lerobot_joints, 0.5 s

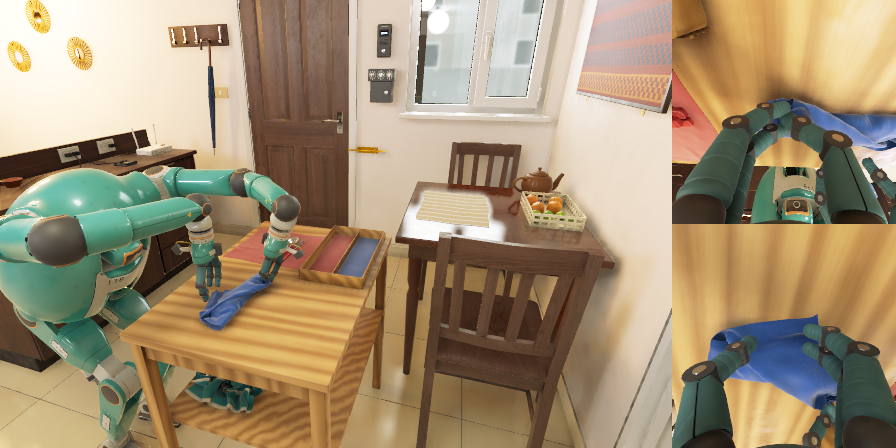R joints 132 52 -86 107 103 -82 -26, 469 -40 809, -1 0 -100, -31 95 1, 51, tips 0 -39 146, 12 29 147, -12 28 147. L joints 124 36 -79 53 -72 104 -45, 585 73 799, -33 0 -94, -1 -100 0, 0, tips 0 4 144, 12 -1 146, -12 5 143. Torso joints 293. Base. Camera 1064 -749 1356, -28 88 -39, 95 30 -1
{"right_j1.pos": 131.6, "right_j2.pos": 52.1, "right_j3.pos": -85.8, "right_j4.pos": 106.9, "right_j5.pos": 103.1, "right_j6.pos": -82.5, "right_j7.pos": -25.9, "right_grip.pos": 40, "right_thumb_x.pos": 0.0, "right_thumb_y.pos": -38.9, "right_thumb_z.pos": 145.9, "right_index_x.pos": 11.5, "right_index_y.pos": 29.3, "right_index_z.pos": 146.7, "right_middle_x.pos": -11.5, "right_middle_y.pos": 28.5, "right_middle_z.pos": 146.9, "left_j1.pos": 123.7, "left_j2.pos": 36.5, "left_j3.pos": -79.1, "left_j4.pos": 53.1, "left_j5.pos": -71.7, "left_j6.pos": 103.9, "left_j7.pos": -45.2, "left_grip.pos": 0, "left_thumb_x.pos": 0.0, "left_thumb_y.pos": 4.3, "left_thumb_z.pos": 143.6, "left_index_x.pos": 11.5, "left_index_y.pos": -1.3, "left_index_z.pos": 146.1, "left_middle_x.pos": -11.5, "left_middle_y.pos": 4.9, "left_middle_z.pos": 142.8, "t1.pos": 293.5, "forward.pos": 0.0, "left.pos": 0.0, "turn_left.pos": 0.0}

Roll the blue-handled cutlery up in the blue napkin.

{"right_j1.pos": 130.7, "right_j2.pos": 51.1, "right_j3.pos": -86.2, "right_j4.pos": 107.0, "right_j5.pos": 101.5, "right_j6.pos": -81.5, "right_j7.pos": -25.8, "right_grip.pos": 26, "right_thumb_x.pos": 0.0, "right_thumb_y.pos": -24.1, "right_thumb_z.pos": 144.4, "right_index_x.pos": 11.5, "right_index_y.pos": 21.7, "right_index_z.pos": 145.7, "right_middle_x.pos": -11.5, "right_middle_y.pos": 20.8, "right_middle_z.pos": 145.3, "left_j1.pos": 123.7, "left_j2.pos": 36.4, "left_j3.pos": -79.1, "left_j4.pos": 53.1, "left_j5.pos": -71.7, "left_j6.pos": 104.0, "left_j7.pos": -45.3, "left_grip.pos": 0, "left_thumb_x.pos": 0.0, "left_thumb_y.pos": -16.7, "left_thumb_z.pos": 130.6, "left_index_x.pos": 11.5, "left_index_y.pos": 17.7, "left_index_z.pos": 135.2, "left_middle_x.pos": -11.5, "left_middle_y.pos": 14.7, "left_middle_z.pos": 136.5, "t1.pos": 293.5, "forward.pos": 0.0, "left.pos": 0.0, "turn_left.pos": 0.0}
